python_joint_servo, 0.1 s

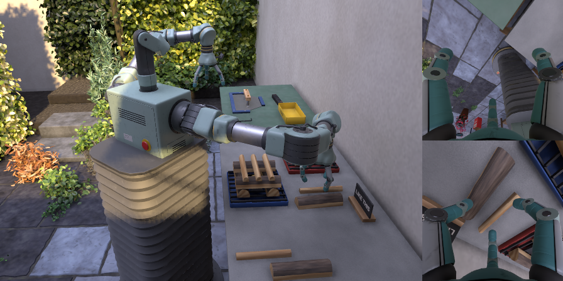R joints 50 95 -58 106 -120 98 111, 323 -559 930, 0 -1 -100, 62 78 -1, 81, tips 0 -48 147, 42 24 146, -42 24 146. L joints 119 26 -102 83 -103 116 -58, 522 132 1152, 0 0 -100, 26 -97 0, 142, tips 0 82 147, 71 -41 147, -71 -41 147. Torso joints 368. Base. Camera -686 -880 1624, 68 57 -46, 63 -78 -4
right.servo_j([0.866, 1.660, -1.006, 1.853, -2.086, 1.710, 1.931])
right.gripper.move(0.081)
right.move_thumb(0.000, -0.048, 0.147)
right.move_index(0.042, 0.024, 0.146)
right.move_middle(-0.042, 0.024, 0.146)
left.servo_j([2.081, 0.446, -1.773, 1.453, -1.798, 2.030, -1.010])
left.gripper.move(0.142)
left.move_thumb(0.000, 0.082, 0.147)
left.move_index(0.071, -0.041, 0.147)
left.move_middle(-0.071, -0.041, 0.147)
torso.move(0.368)
base.move(0.000, 0.000, 0.000)

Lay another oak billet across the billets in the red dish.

right.servo_j([0.843, 1.725, -1.084, 1.874, -2.011, 1.568, 2.073])
left.servo_j([2.081, 0.444, -1.774, 1.450, -1.799, 2.030, -1.011])
